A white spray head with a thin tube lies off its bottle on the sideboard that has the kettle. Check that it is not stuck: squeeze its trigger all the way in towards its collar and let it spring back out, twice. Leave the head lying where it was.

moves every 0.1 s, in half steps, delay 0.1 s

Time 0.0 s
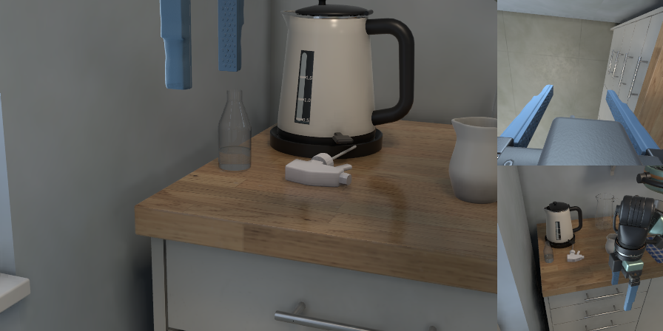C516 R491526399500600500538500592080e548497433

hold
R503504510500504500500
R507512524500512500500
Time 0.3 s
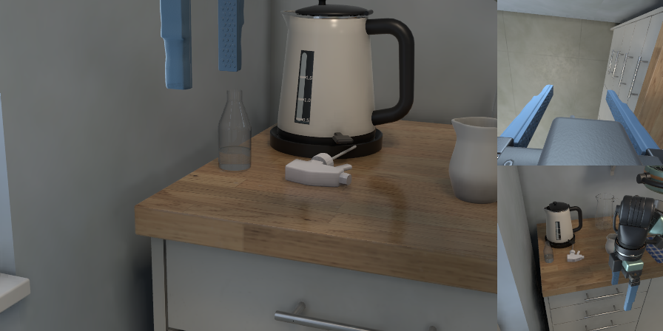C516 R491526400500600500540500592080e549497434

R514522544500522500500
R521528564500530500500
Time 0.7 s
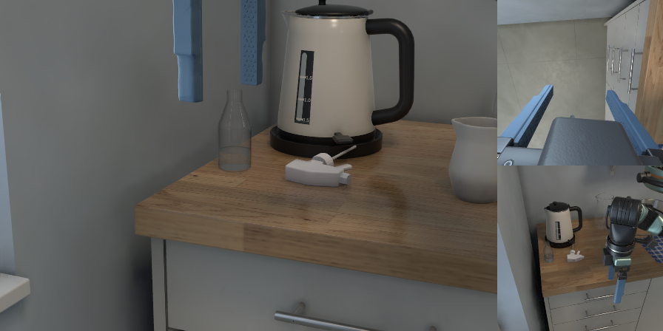C516 R495532413500600500558500582080e557501441

R524526576500536500500e551508527
R526524577500536500500e552500522
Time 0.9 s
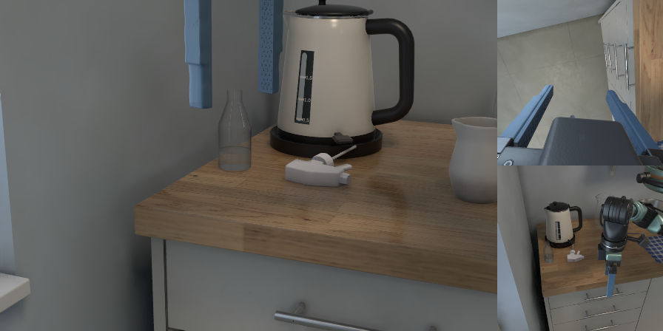C516 R498535421500600500569500573080e563502444

R526522577500536500500e553492516
R526518577500536500500e551494513
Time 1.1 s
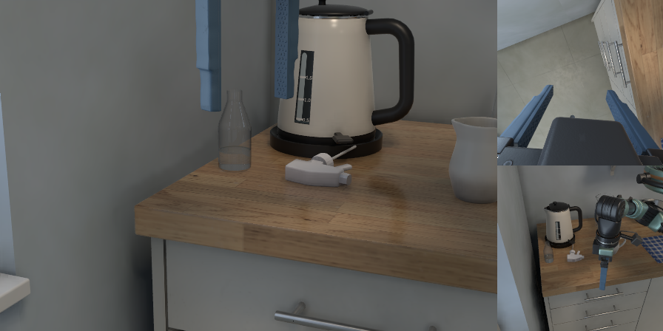C516 R501537430500600500578500562080e569501446

R526516577500536500500e543502512
R525516580502536499500e535508512
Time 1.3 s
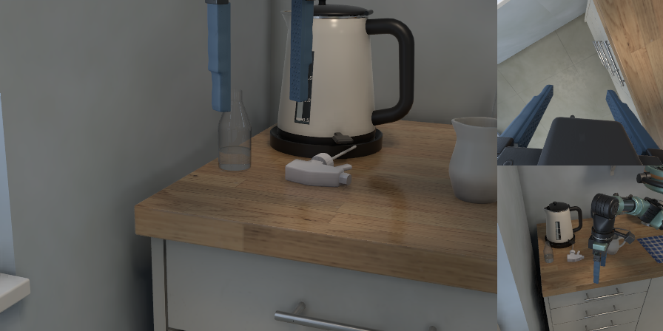C516 R504539438500600500586500551080e574502447

R525514580502534499500e531508510
R527512579500534500500e530506508
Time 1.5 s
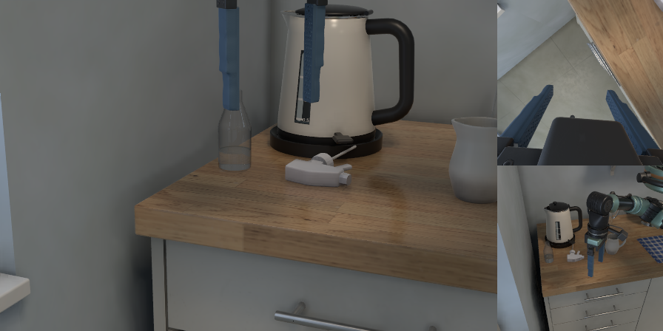C516 R506541447500600500592500539080e577502448

R527510579500536500500
R527508579500536500500
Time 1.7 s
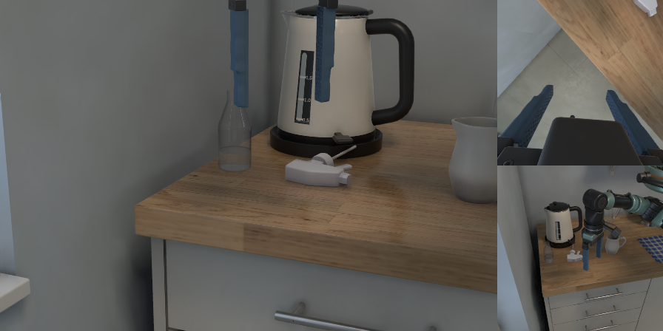C516 R509542456500600499597500526080e580503449

R528506581502536499500
R530504580502536499500
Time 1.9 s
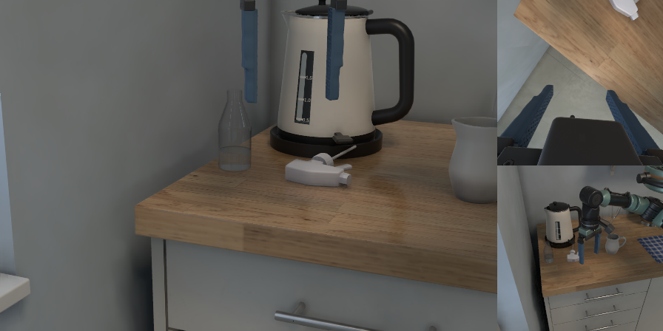C516 R513542465500600499599500513080e582504450

R528504578501536502500e510498500
R527506579501536502500e504498499
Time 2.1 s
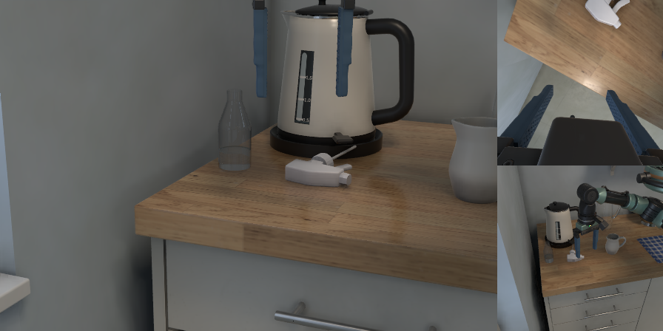C516 R516543474500600499600500499080e583504450

R528508581502536499500e494500499
R527510579502534499500
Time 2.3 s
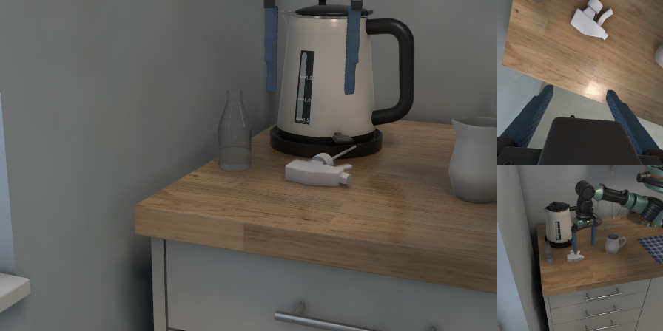C516 R519544482500600499599500485080e582504450

R527514579503534500500
R526518577500536500500
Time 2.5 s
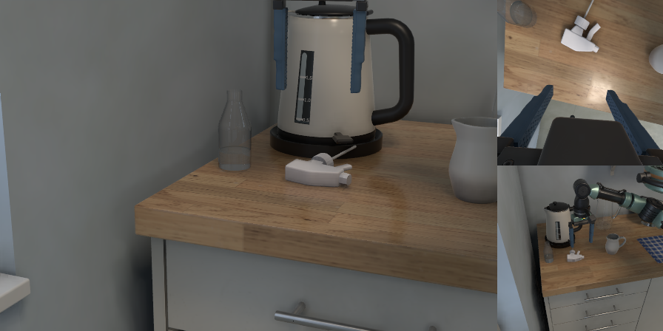C516 R522545491500600500596500472080e580505450

R526524575500536500500
R525532573502536499500
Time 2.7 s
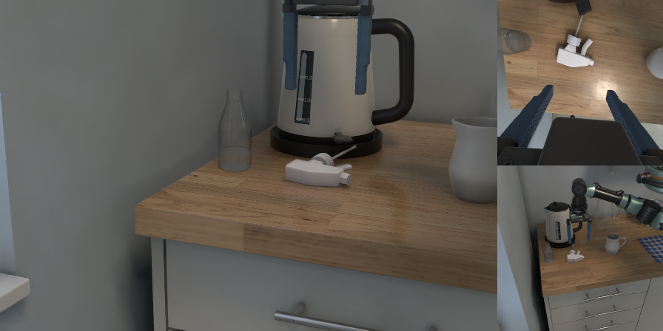C516 R525548499500600499591500459080e576507450

R521538564503532500500
R515542548503526500500
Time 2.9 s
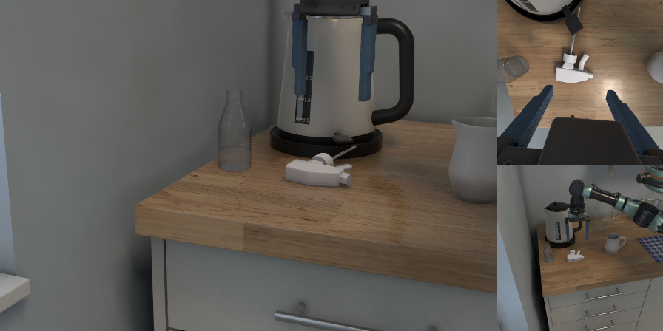C516 R528552507500600499585500447080e572509450

R509542530502518499500
R505536514
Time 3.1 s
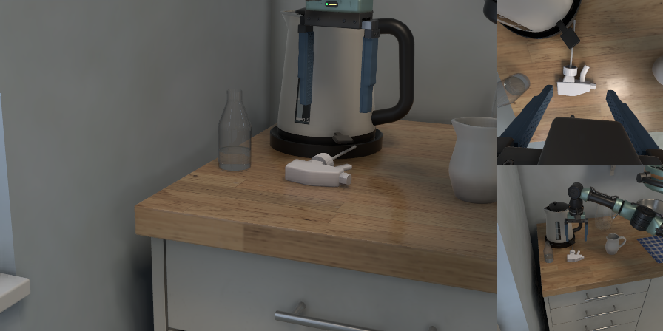C516 R529557510500600499581500441080e569512450

R499522506
R500508503
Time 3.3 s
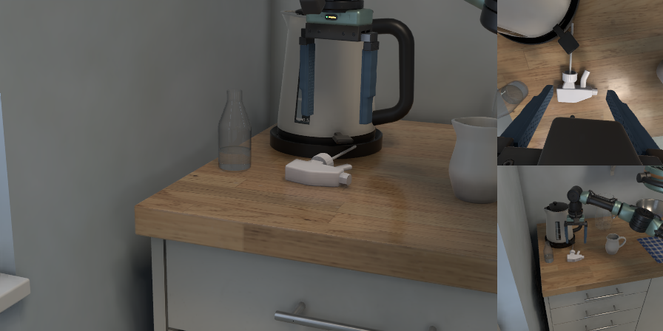C516 R529559511500600500581500441080e570513450

hold
hold
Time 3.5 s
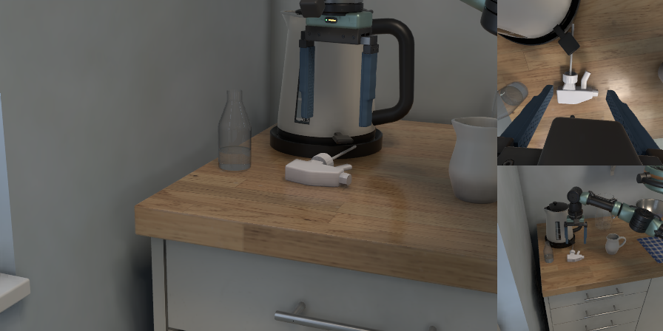C516 R529560511500600500581500441080e570513450

R500502500
R495512503
R492528506
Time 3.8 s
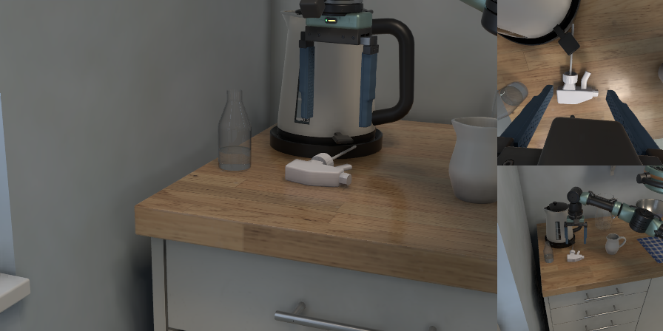C516 R529560511500600500581500441080e569514450

R491548504500498500500
R495560503
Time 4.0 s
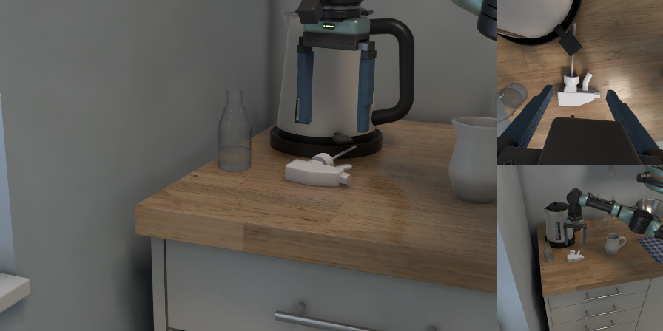C516 R528564512500600500581500441080e569517451

R498556501e521522509
R500544500
